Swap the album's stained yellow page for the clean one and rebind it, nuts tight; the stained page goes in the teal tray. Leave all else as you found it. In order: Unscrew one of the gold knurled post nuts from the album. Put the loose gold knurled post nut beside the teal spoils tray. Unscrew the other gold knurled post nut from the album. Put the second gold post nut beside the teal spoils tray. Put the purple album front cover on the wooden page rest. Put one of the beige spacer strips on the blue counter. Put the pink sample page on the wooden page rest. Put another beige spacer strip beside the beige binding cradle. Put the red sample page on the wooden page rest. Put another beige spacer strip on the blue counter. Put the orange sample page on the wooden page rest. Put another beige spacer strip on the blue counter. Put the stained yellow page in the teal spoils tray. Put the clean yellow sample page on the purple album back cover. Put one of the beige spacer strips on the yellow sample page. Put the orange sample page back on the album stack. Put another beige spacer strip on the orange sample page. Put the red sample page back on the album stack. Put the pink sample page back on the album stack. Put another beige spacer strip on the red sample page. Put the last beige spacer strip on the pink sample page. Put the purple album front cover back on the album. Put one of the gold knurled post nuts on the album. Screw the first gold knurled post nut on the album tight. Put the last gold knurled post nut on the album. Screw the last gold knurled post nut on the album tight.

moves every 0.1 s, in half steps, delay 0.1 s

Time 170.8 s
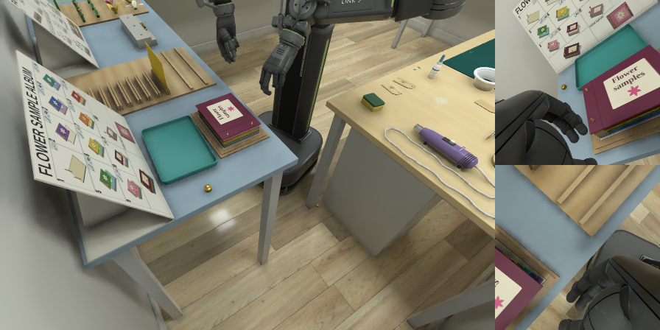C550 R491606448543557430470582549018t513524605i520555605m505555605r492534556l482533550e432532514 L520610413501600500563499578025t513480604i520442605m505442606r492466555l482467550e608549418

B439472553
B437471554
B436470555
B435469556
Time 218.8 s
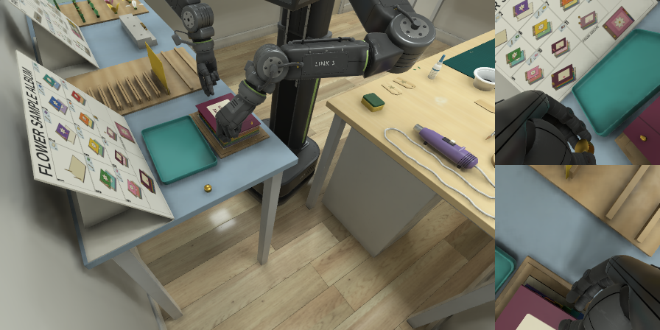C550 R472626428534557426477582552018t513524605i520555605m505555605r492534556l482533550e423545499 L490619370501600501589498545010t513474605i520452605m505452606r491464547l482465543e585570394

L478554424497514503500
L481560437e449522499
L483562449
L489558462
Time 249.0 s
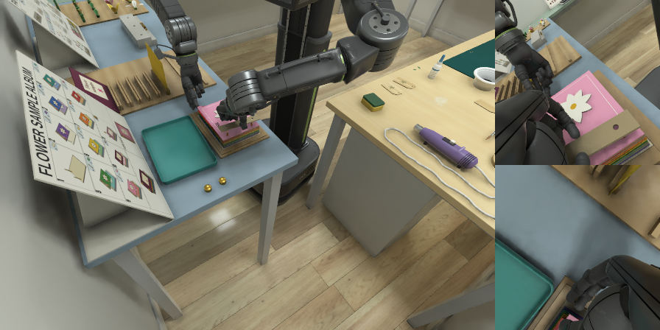C550 R461630418534557425476582552018t513524604i520555606m506554605r491534556l482533550e424553499 L495625391512599508556500417009t513477591i515448593m505463555r492464548l482466544e569566390

R505502488500502500500 L526484454497500503500e503468492
R508500488 L532496436495500507500e505468493
R506490492 L535516420492500512500e500478494
R505478496497500500500 L534534411489500515500
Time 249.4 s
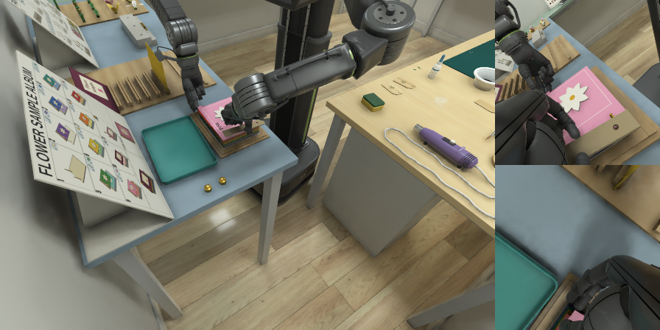C550 R462630416534557425477582552018t513524604i520555606m506554605r491534556l482533550e425554497 L499623383510599506556500417009t513477591i515448593m505463555r492464548l482466544e570562389

R506470498490500495500 L531552413489500515500
R512468495482498491500 L527562424489500512500
R523474496478496487500 L522566442t501498497
R534480500477494485500 L516564460
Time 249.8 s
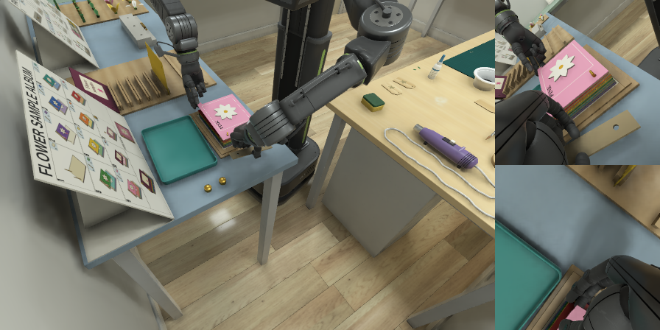C550 R463625414536551422479586546018t513524604i520555606m506554605r491534556l482533550e424553499 L504633367501600501556500417009t513477591i515448593m505463555r492464548l482466544e568564389

R544488505477492485500 L509556479497500503500
R548492507477490485500 L503546492t500498499i501504498
R551494507477488485500e496520511 L502530499t499499500i500502499
R551496507480488486500t500502500i500495499m499497500 L501514502t499501500i500499500
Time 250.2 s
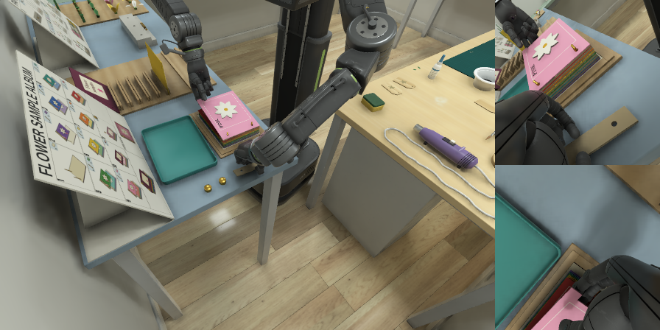C550 R470623414542539418484592536018t513524604i520555606m506554605r491534556l482533550e423555501 L505641364500600500556500417010t514478591i515448593m505463555r492464548l482466544e565568390

R536498506485492489500t500504500i500493499m499495500
R521502506i500494500m500495500 Lt500503500i500497500
Rt500504500i500496500m500495500 Lt500504500i500496500
R501504504t500504500i500495500m500495500 L500494503t500505500i499493499m500500504r500500502l500501503
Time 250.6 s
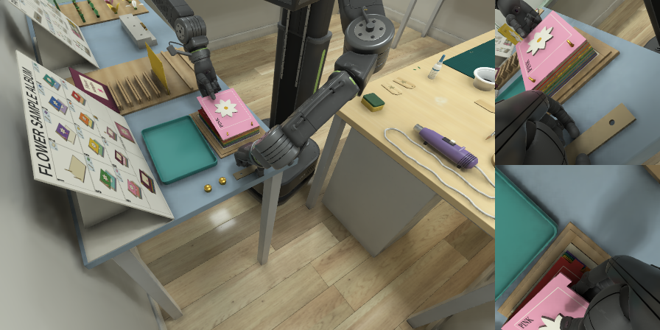C550 R475623415548531418488595528009t513528604i520549605m505550605r491534556l482533550e423558502 L505642364500600500556500417013t513480591i515446593m505463555r492464548l482466544e564569390

R501504504i500494500m500495500 L500476506500496500500t500502500m500500505
R500506503t500504500i500495500m500495500 L502456509500492500500t501500500m500500505r500502503e523472493
Rt500504501m500496500 L505438515500482500500m500500504r500502503l500500501
R501504504t500503500 L507426520500474500500t501499500r500501504l500500501
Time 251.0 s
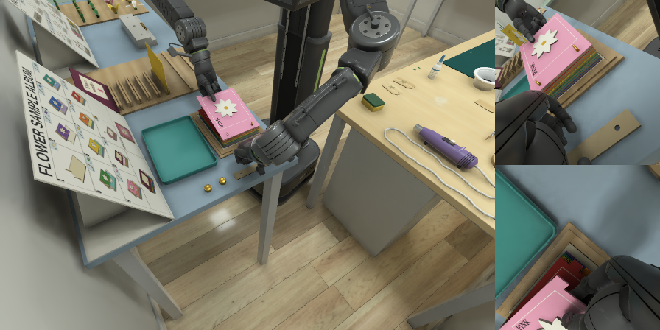C550 R475624415548530418488595528000t513531605i520543606m505544606r491534556l482533550e423559503 L505638365500600500558500419018t513482591i514439592m505463560r492466551l482467547e566568390

R503500503t501513495i498492497m499494496r500500499l501500499 L509420526500464500500l500500501
R501498502499500498500t503526486i496486493m499487491r500500497l501500498 L509414529500458500500m500500501r500500502l501500503
R503490500496500498500t505534478i494482490m498483488 L510414533501454502500
R501484502495500497500l501500498 L509416532501454502500
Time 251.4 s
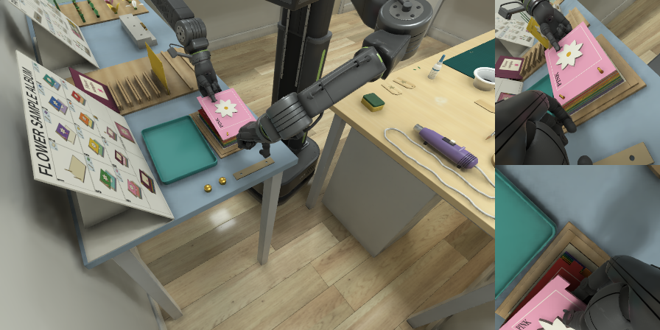C550 R475624415548530418488595528000t512534604i519542605m504543605r491534554l482533548e423559503 L506626368501600499573499431018t514482591i514439592m505463562r492466555l482467549e578560390

R501480502493500495500t506533480i495481490m499483489r500500498l500500498 L508438525501466502500
R500480503493500495500r500500498
R500484503i494482491r500500498l500500498
hold
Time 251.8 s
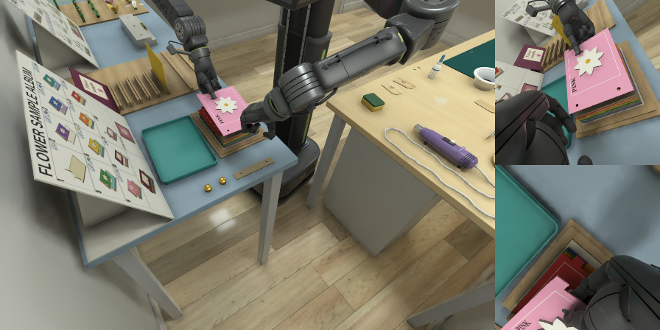C550 R476621415549526417491596524000t512534604i520541605m505543605r492533551l482533546e422559504 L507617372500600499584499446018t514482591i514439592m505463562r492466555l482467550e588555392

Rr500500498l500501498
hold
Rt506533479r500501498l500501498
hold
R484490500498498501500
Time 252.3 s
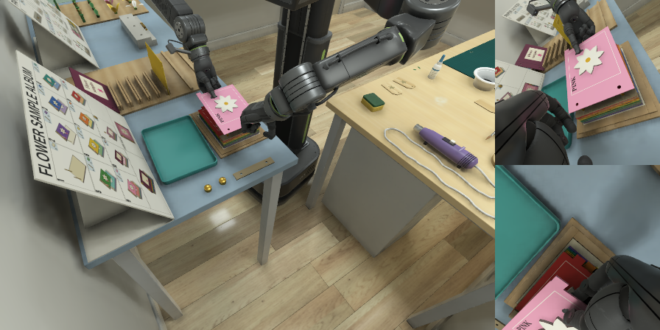C550 R476621415549526417491597524000t512534604i520541605m505542605r492534549l482534544e422559505 L507617372500600500584500446018t514482591i514439592m505463562r492466555l482467550e588555392

R456476498498496504500
R421464497499492508500r500501499l500501500 L498500507500502500500
R391456496499488511500 L495502512500504500500
R373454496496484514500 L487506524500512500500
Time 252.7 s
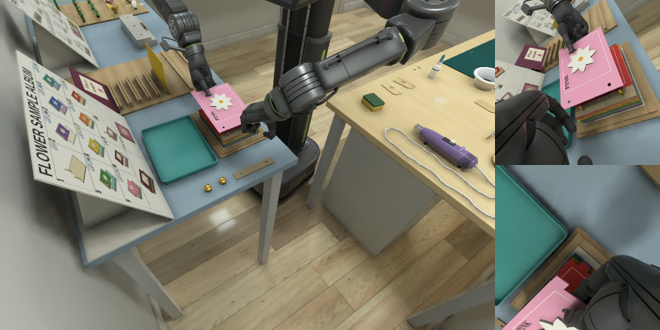C550 R468617414550527418487596524000t512534603i520541605m505543605r492535548l482535543e419554508 L507617372500600500584500445018t514482591i514439592m505463562r492466555l482467550e588555392

R361454497493482516500 L477512538500520500500
R355458503489480518500t509531480m498481487r500501499 L467518554500530500500e463510490
R352462511484476519500 L456526569500540500500e447512487
R352470524477476519500 L454530576500544500500
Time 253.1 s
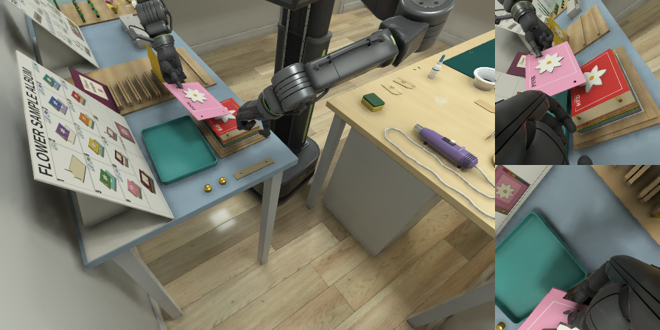C550 R449611413555529422478596520000t508536603i520540605m505544606r492535547l481535543e417552513 L504619376500600500579500438018t514482591i514439592m505463562r492466555l482467550e585556391

R354476538471476522500t512531481m498479486 L454536573500542500500
R358488553465480524500 L462540564500536500500
R364498566460486527500 L472544547500526500500
R370510576457492529500 L483540533500518500500
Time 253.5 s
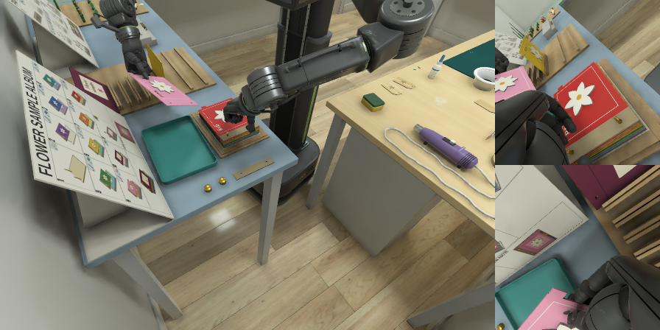C550 R423607419563524426465594500000t509535603i520540605m505544606r492536547l481535543e414558527 L496625388500600500561500421018t514482591i514439592m505463562r492466555l482467550e575560389

R375522585457500529500
R379530590455508528500
R382536593455516528500t513531481m498479485
R385540593457522526500
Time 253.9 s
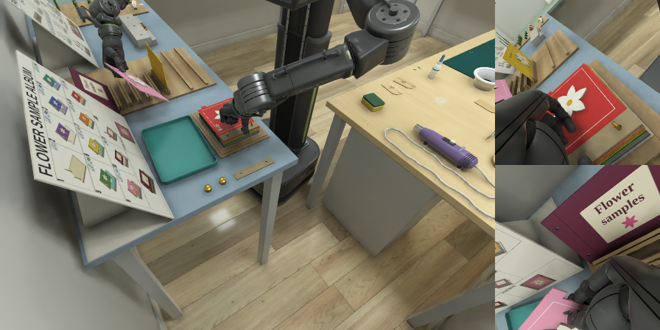C550 R405609430561516422453586480000t509535603i520540605m505544606r492536547l481535543e415565538 L495629391500600500556500417018t514482591i514439592m505463562r492466555l482467550e573562389

R385544593458528525500
R404538579466526521500
R438526553
Rt514531481m498478485
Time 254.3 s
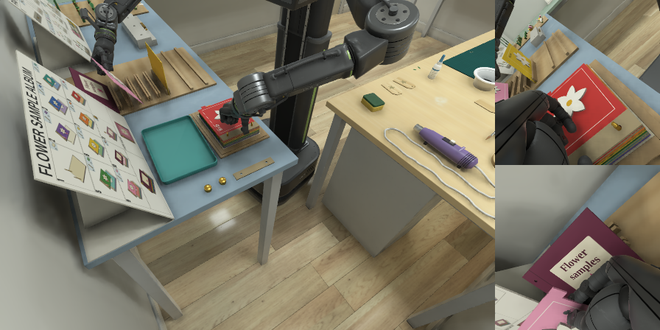C550 R386615443549504413439573469000t509535603i520540605m505544606r492536547l481535543e419576550 L495629391500600500556500417018t514482591i514439592m505463562r492466555l482467550e573562389

hold
R501500502498502501500
hold
Rt514532480
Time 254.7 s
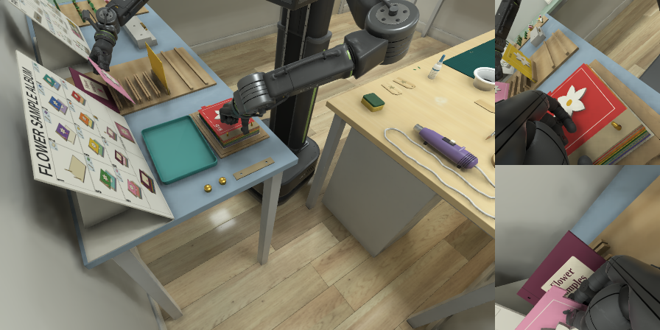C550 R382617446546502411435569468000t510535603i520540605m505544606r492536547l481535543e421579551 L495629391500600500556500417018t514482591i514439592m505463562r492466555l482467550e573562389

hold
R505496503502502499500
R507492505502504496500
R509488508505506493500
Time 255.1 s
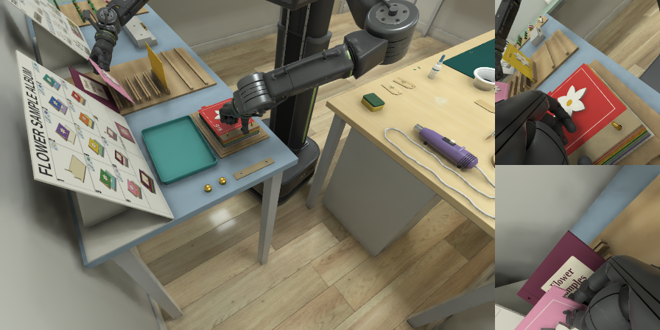C550 R382617446545502411435570469000t510535603i520540605m505544606r492536547l481535543e421579551 L495629391500600500556500417018t514482591i514439592m505463562r492466555l482467550e572562389

R511490509505508490500
R512492514508512488500
R513496512510514487500t515532479i494483490m498478483
R509498511508510488500
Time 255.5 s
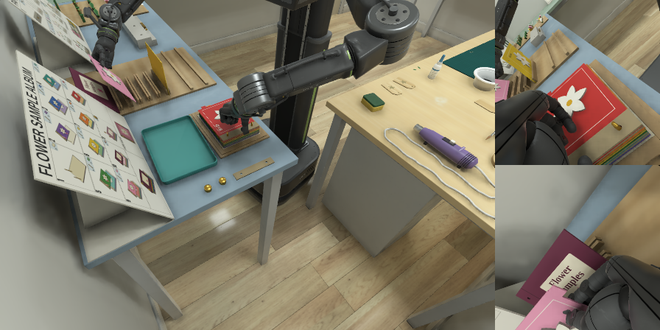C550 R383616448540503409438574475000t510535603i520540605m505544606r492536547l481535543e420576554 L495629391500600500556500417018t514482591i514439592m505463562r492466555l482467550e573562389

R508498506505506493500
hold
hold
hold
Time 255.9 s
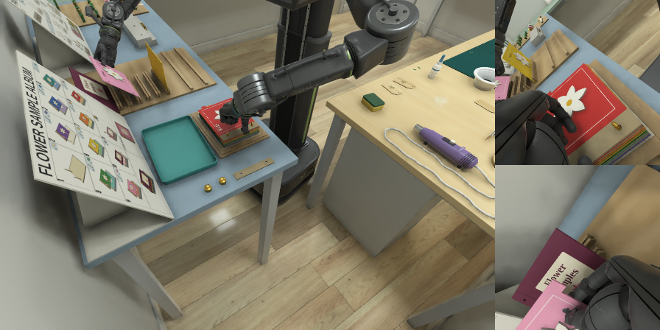C550 R384616449537504407440577479000t512535603i520541605m505543605r492536547l481535543e419572556 L495629391500600500556500417018t514482591i514439592m505463562r492466555l482467550e573562389

hold
R497508497497504503500
R492518494497506505500
R493526495495508507500
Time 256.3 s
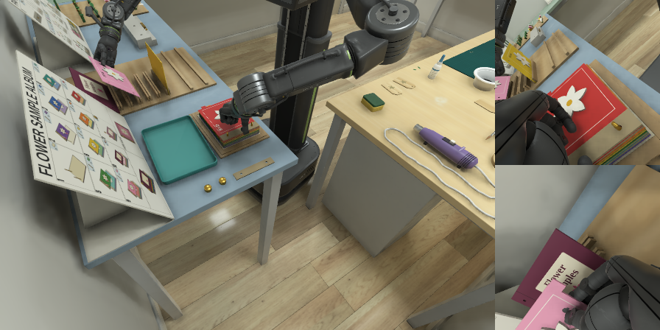C550 R384616448536504407439577479000t512535603i520541605m505543605r492536547l481535543e419572556 L495629391500600500556500417018t514482591i514439592m505463562r492466555l482467550e573562389

R499530498497506505500t514532480i493480489m498479485
R504532502
R510532505t511525487i495485492m498483489
R508524506t504509497i498494498m499494497
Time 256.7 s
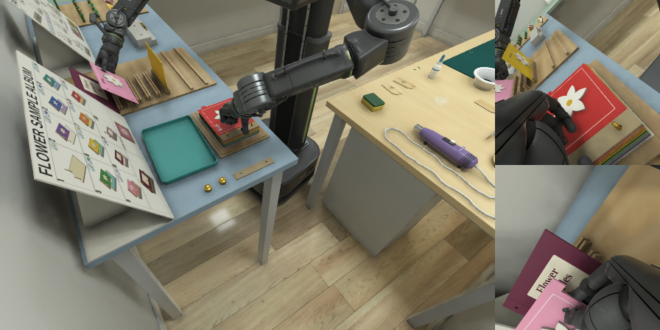C550 R383622448533503406437575480000t512535603i520542605m505543605r492536547l481535543e421577555 L495629391500600500556500417018t514482591i514439592m505463562r492466555l482467550e573562389

R507512505502502499500t499500500i500501500m500501500
Rt500499500i500501500m500501500
R504500502503500497500t501499500i501504501m500502500
R503498503502500496500t501499499i501505500m500502499
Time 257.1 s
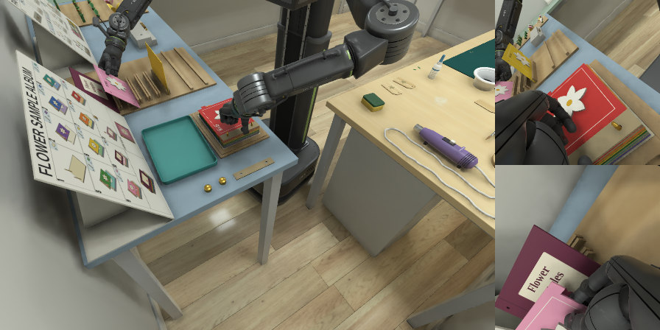C550 R384624448533503406437575481000t510532604i520542606m505545606r492536547l481535543e421578555 L495629391500600500556500417018t514482591i514439592m505463562r492466555l482467550e573562389

R500498506t502495499i501509499m500506499r500499501l500499501
R488500526500492503500t502490500i500513499m500508500l500500502e502504506
R478500548498484510500t501493501i499510499r500498505l500499503
R480494559499478511500t500497501i499505500r500499504l501497503
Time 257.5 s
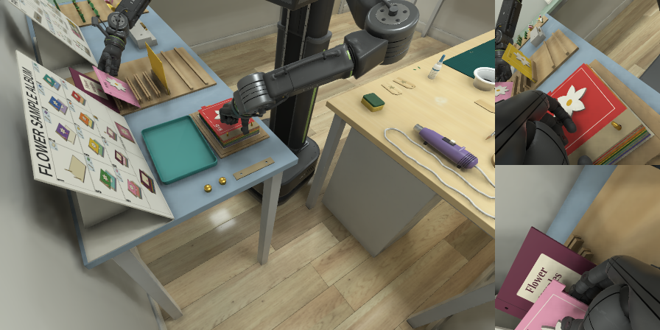C550 R383624450535504406438576480014t512525603i521552605m505552605r492535548l481535544e421578555 L495629391500600500556500417018t514482591i514439592m505463562r492466555l482467550e573562389

R494482558499474508500t500500501l501498504
R518466537506472500500m500501500r500500502
R543456513512470490500l500501502
R567450480521474482500r500500502l500500501
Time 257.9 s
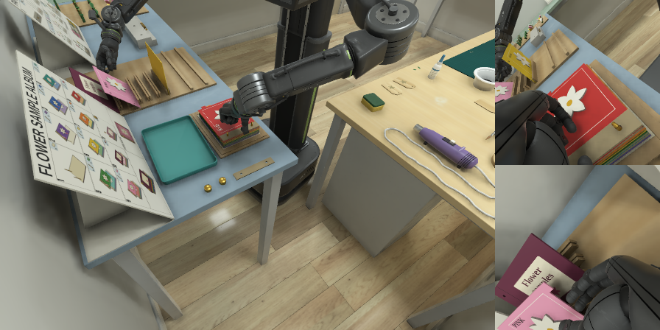C550 R383621458547506412438574472018t512524605i520554605m505554605r492534552l482533548e422577559 L495629391500600500556500417018t514482591i514439592m505463562r492466555l482467550e573562389

R582452451529478475500l500500501
R590462421535486473500r500500502
R592476401539494472500
R591488388542500475500
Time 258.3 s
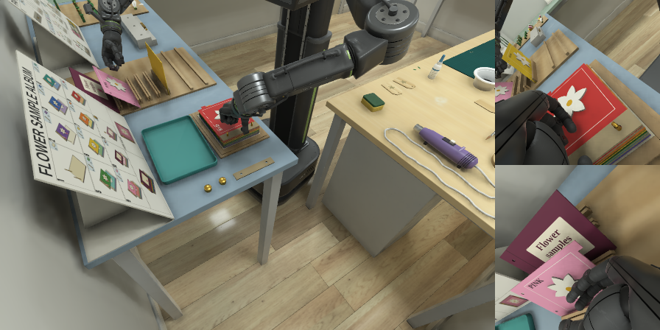C550 R398614448558513420454587480018t512524605i520554605m505555605r492534555l482533550e417569554 L495629391500600500556500417018t514482591i514439592m505463562r492466555l482467550e573562389

R590498384541506478500
R592506382543510479500
R593512384543514482500
R598518390542518485500
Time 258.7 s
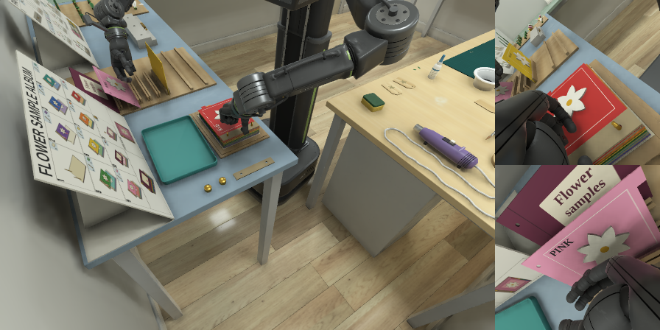C550 R410615432558522422464593500018t512524605i520554605m505555606r492534555l482533550e415566540 L495629391500600500556500417018t514482591i514439592m505463562r492466555l482467550e573562389

R605522398542520488500e517472359
R615526413542522491500e525470369
R623526432542524493500e531474382
R631526462539526496500e530478406
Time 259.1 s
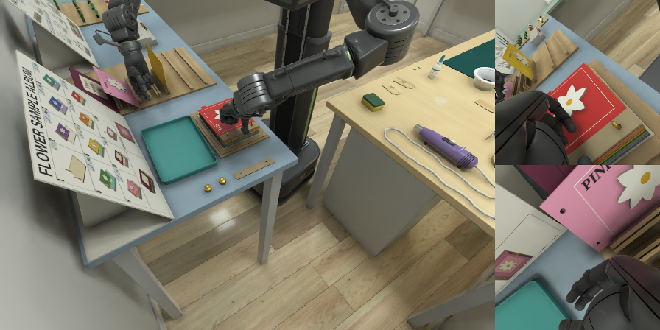C550 R430620414551539423473592528018t513524605i520554605m505555606r492534555l482533550e418561514 L495629391500600500556500417018t514482591i514439592m505463562r492466555l482467550e573562389

R636524490534526500500e527478424
R633522521528524505500e518472450
R626520543522520507500
R607520551516516507500
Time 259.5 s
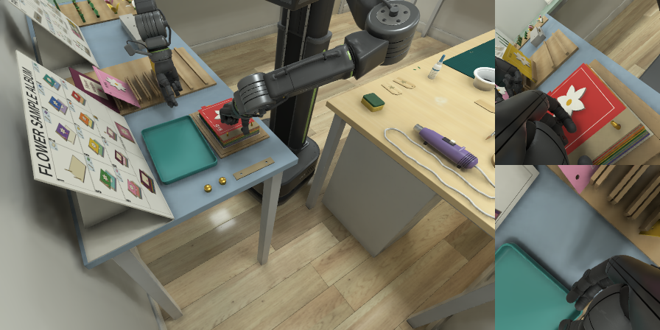C550 R451625415540552425476585547018t512524605i520554605m505555606r492534555l482533550e421557505 L495629391500600500556500417018t514482591i514439592m505463562r492466555l482467550e573562389

R587522547511512507500
R563526528
R540530510
R523524502
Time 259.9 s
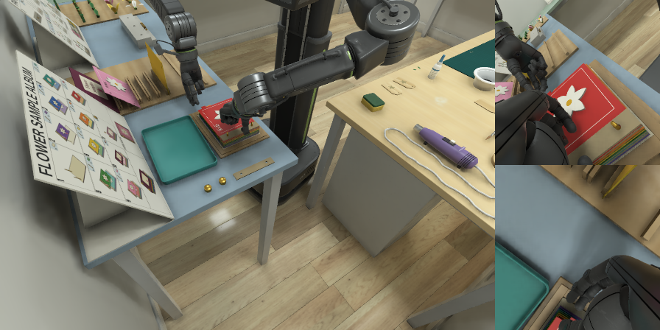C550 R461628420534557425476582552018t512524605i520554605m505555606r492534555l482533550e422556503 L495629391500600500556500417018t514482591i514439592m505463562r492466555l482467550e573562389

hold
hold
hold
hold
L500506503
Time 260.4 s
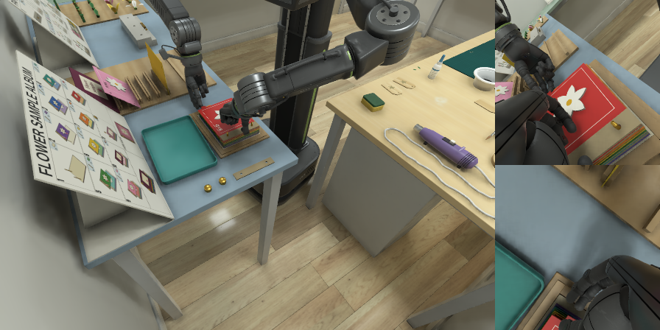C550 R463631420534557425476582552018t512524605i520554605m505555606r492534555l482533550e424558501 L495629391500600500556500417018t514482591i514439592m505463562r492466555l482467550e573562389

L500514503
L500520503
L501520502
L501514502
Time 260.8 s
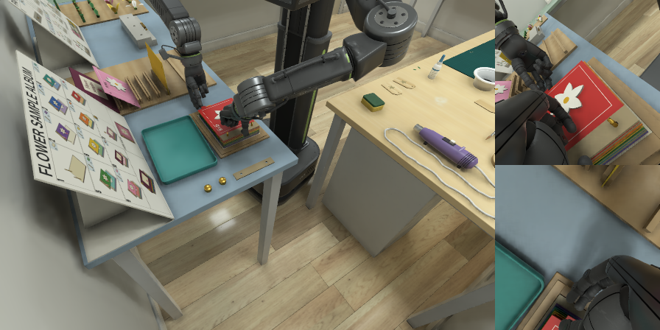C550 R463631420534557425476582552018t512524605i520554605m505555606r492534555l482533550e424558501 L495632391500600500556500417018t514482591i514439592m505463562r492466555l482467550e572563389

hold
hold
Lt500497500i500503500
Lt500495500i500505500
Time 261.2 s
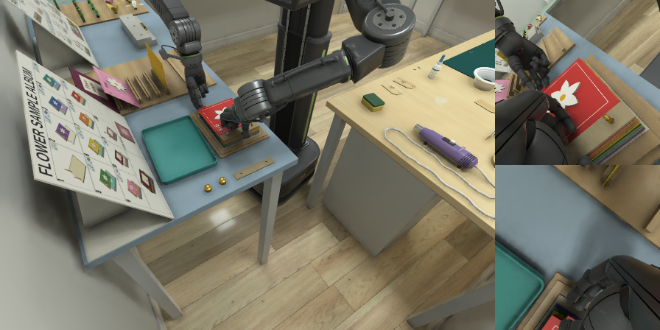C550 R463631420534557425476582552018t512524605i520554605m505555606r492534555l482533550e424558501 L495633391500600500556500417018t514482591i514439592m505463562r492466555l482467550e572564390

hold
Li500505500
Lt500502500i501505500
Lt500503500i501505500
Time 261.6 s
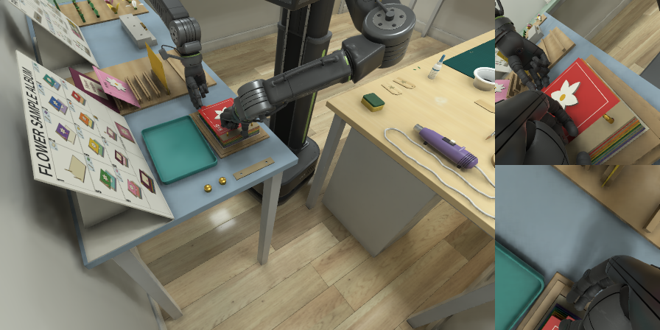C550 R463631420534557425476582552018t512524605i520554605m505555606r492534555l482533550e424558501 L495633391500600500556500417011t514478591i515446592m505463562r492466555l482467550e572564390

Li501505500
Li501505500
Lt500498499i500501499
Lt500495498i500503497m500500498r500500498l500500498
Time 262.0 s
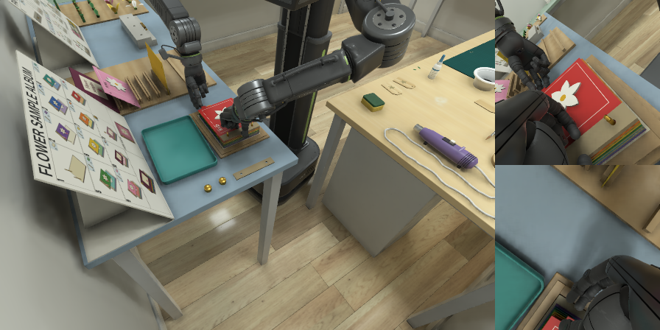C550 R463631420534557425476582552018t512524605i520554605m505555606r492534555l482533550e424558501 L495633391500600500556500417011t514480591i516450592m505463562r492466555l482467550e572564390

Lm500500497
Li501505498r500500497l500500498
Lm500500497l500500498
Lr500500498
Lm500500497r500500498l500500498
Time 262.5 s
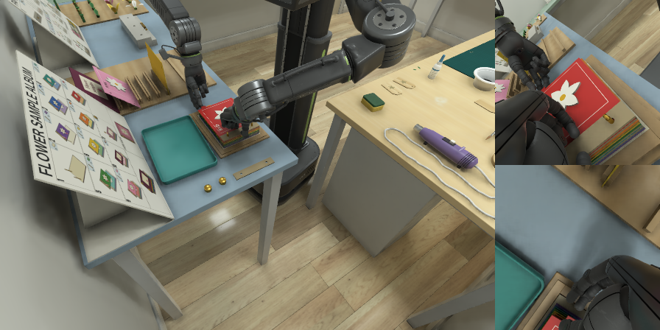C550 R463631420534557425476582552018t513524605i520554605m505555606r492534555l482533550e424558501 L495633391500600500556500417010t514478591i515448592m505463558r492466551l482467547e572564390

hold
hold
Lm500500498r500499498l500499498
hold
hold
hold
Lm500499499r499499499
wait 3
L500494503
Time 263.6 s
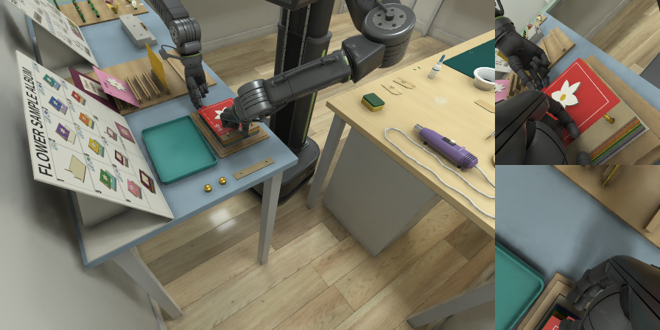C550 R463631420534557425476582552018t512524605i520554605m505555606r492534555l482533550e424558501 L495633391500600500556500417010t514478591i515448592m505462554r491465548l482466544e572564390

L500490503
L500490503
hold
hold
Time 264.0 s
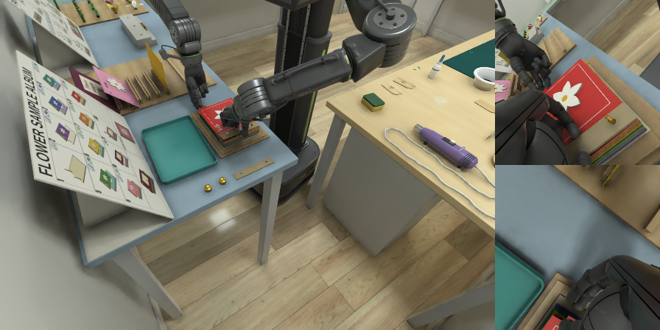C550 R463631420534557425476582552018t512524605i520554605m505555606r492534555l482533550e424558501 L495632391500600500556500417010t514478591i515448592m505462554r491465548l482466544e572564390

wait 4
L500498503
hold
hold
hold
L500494503503500495500
L498490504505500490500
L498484504505500490500
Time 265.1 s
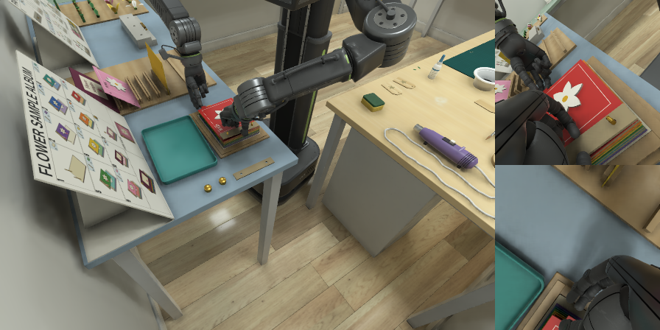C550 R463631420534557425476582552018t513524605i520554605m505555606r492534555l482533550e424558501 L495632391501600500556500417010t514478591i515448592m505462554r491465548l482466544e572563390

L500478503
L500474503
L500472503
L500478503
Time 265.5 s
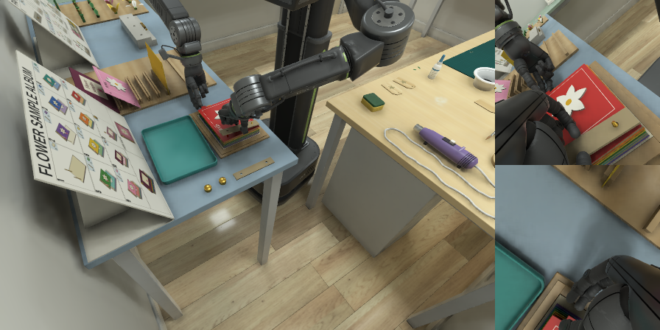C550 R463631420534557425476582552018t512524605i520554605m505555606r492534555l482533550e424558501 L495629391505600503556500417010t514478591i515448592m505462554r491465548l482466544e571562389

hold
hold
hold
hold
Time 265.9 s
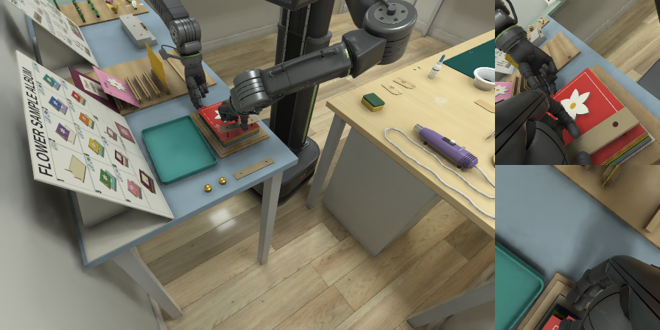C550 R463631420534557425476582552018t512524605i520554605m505555606r492534555l482533550e424558501 L495627391505600503556500417010t514478591i515448592m505462554r491465548l482466544e571562389

R503500497 L506490492e499492498
R508500494501502502500 L513482478e500488497
R509500489 L520486462500500503500e503488497
R511498488 L521496451498500504500e502496499
R508490491 L520518441497500505500
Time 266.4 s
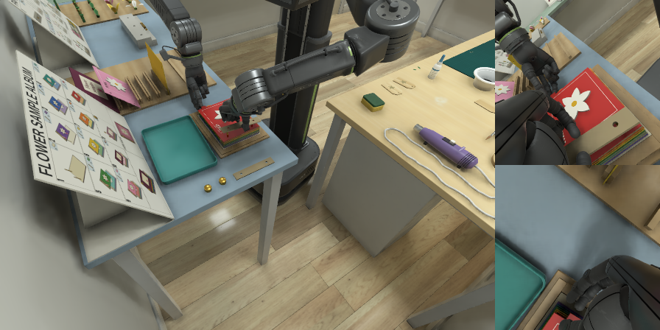C550 R464631419533558425476582553018t513524605i520554605m505555606r492534555l482533550e424558499 L496625388505600503556500417010t514478591i515448592m505462554r491465548l482466544e572560389

R506480495499500498500 L515534437497500505500
R507470496490498495500 L512552443497502505500
R515466495481496490500 L508560451497502505500
R527472495474494485500 L506560466
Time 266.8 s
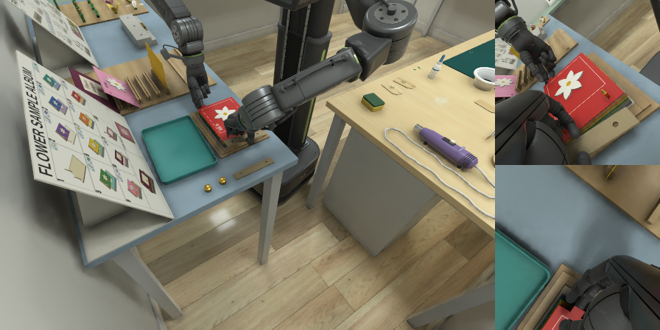C550 R465629417534557425477582552018t512524605i520554605m505555606r492534555l482533550e425557499 L499629378502600502556501417010t514478591i515448592m505462554r491465548l482466544e570562389

R539480496470490481500 L503556479
R549488495469488479500 L502548490
R550492497470486481500t500503500i500497500m500497500 L502538499t499498499i500504498
R537498500479490484500t500506500i500495500m500494500 L501524502t500499500i500502500
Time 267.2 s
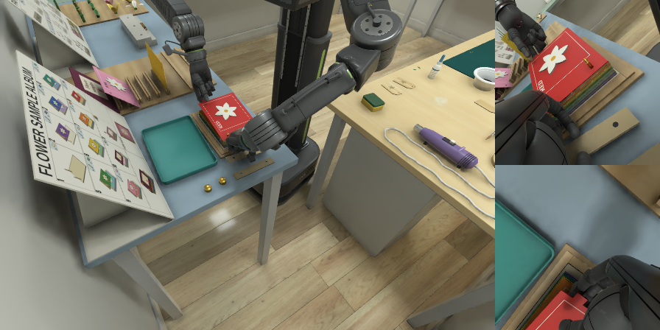C550 R471625416542542419483591538018t512524605i520554605m505555606r492534555l482533550e423560502 L499639373500600501555501417010t514478591i515448592m505462554r491465548l482466544e566567390

R521500503i500495500 Lt500501500i500499500
R508502503t500505500i500495500m500494500 Lt500502500i500498500
R503504503497498500500t500505500i500495500m500494500 Lt500503500i500497500
R500506503t500505500i500495500m500494500 L500498503t499505500i499493500m500501502r500500501l500500501
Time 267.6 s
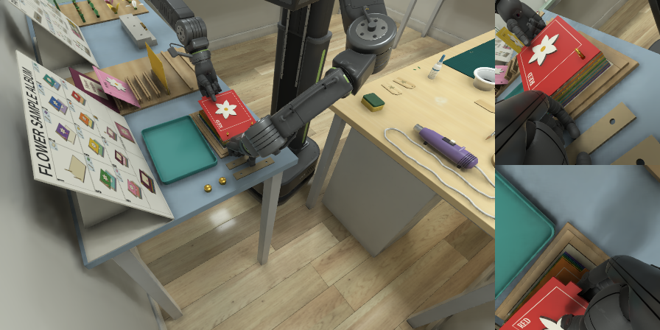C550 R476624415548531418488595529006t513530605i520549605m505549606r492534555l482533550e423564504 L500642373500600501555501417011t514479591i515447592m505462554r491465548l482466544e565569390

R500506503t500505500i500494500m500495500 L500494503i499493499m500501505l500500502
R500504503500500500500t501507497i499497498m500496497 L503476503498496501500t500501499m500501506r500501505l500501503
R500504503t502521490i498491495m499490493r500500498l500500499 L507456502498490501500m500500505l500500503
R501500502t505532480i496486491m498485489l501500498 L513438500500482500500m500500504r500500502
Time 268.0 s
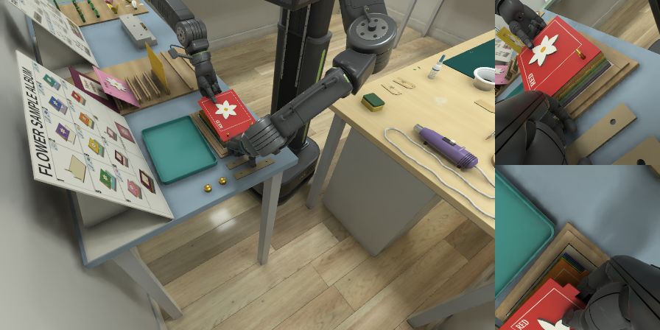C550 R475625415548531418487595529000t513534605i520544605m506544606r492534555l482533550e423564505 L500641373500600501556501417019t514483590i514439592m505464559r491466551l482466547e567567390

R503496503499500498500t505533479i496484491m498483489r500500498 L518426500500472500500t500499500r500500502l500500501e553458494
R503486503496500498500r500500498l501501498 L523418499500464500500i500501500l500500501
R501480502495500497500i495484492r500500498l501500498 L528416499500458500500
R501482502495500497500r500500498l500500498 L533414498502454499500r500500502
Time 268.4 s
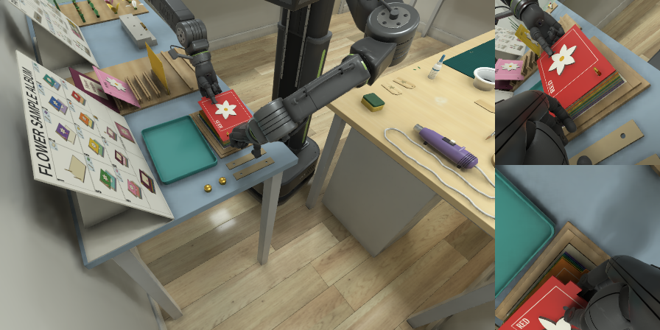C550 R476625415548530418488595528000t513536603i520544604m506544605r492534553l483533548e423564505 L502631372500600500566500425018t514482590i514439592m505463562r491466554l481466548e575562390

Rr500500498l500500498 L531418497503454500500
L523440499501466502500
Rr500500498l500500498
L504484502500492500500
